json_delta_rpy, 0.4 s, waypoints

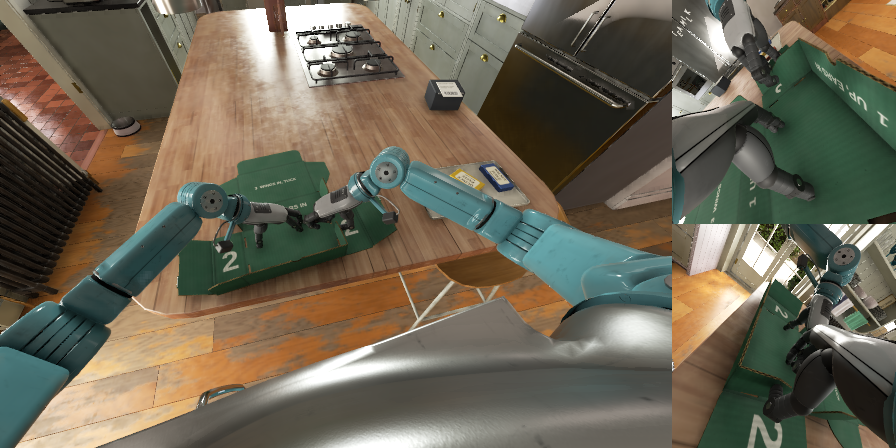R 426 -111 974, 3 8 -100, 28 96 9, 29, tips 16 16 107, 16 77 107, 6 44 75. L 473 13 935, 2 -3 -100, -17 98 -3, 96, tips 16 9 122, 21 -103 125, 4 -106 125. Base. Head -18 55. Camera 100 -22 1475, 55 -18 -82, -31 -95 0

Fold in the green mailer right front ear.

{"right": {"position": {"x": -20.9, "y": 42.0, "z": 0.7}, "rotation": {"roll": 0.2, "pitch": 0.4, "yaw": 7.9}, "thumb": {"thumb_x": -1.6, "thumb_y": 0.5, "thumb_z": -0.7}, "index": {"index_x": -0.1, "index_y": -0.2, "index_z": -0.1}, "middle": {"middle_x": 0.0, "middle_y": 0.0, "middle_z": 0.1}}, "left": {"position": {"x": -6.4, "y": 3.4, "z": -16.6}, "rotation": {"roll": 2.7, "pitch": 1.8, "yaw": -0.6}, "grip": 0.87, "thumb": {"thumb_x": 1.7, "thumb_y": -2.9, "thumb_z": 1.1}, "index": {"index_x": 0.3, "index_y": -1.7, "index_z": -0.2}, "middle": {"middle_x": 3.0, "middle_y": 8.2, "middle_z": 2.8}}, "base": {"forward": 0.1, "left": -0.1, "turn_left": 0.0}}
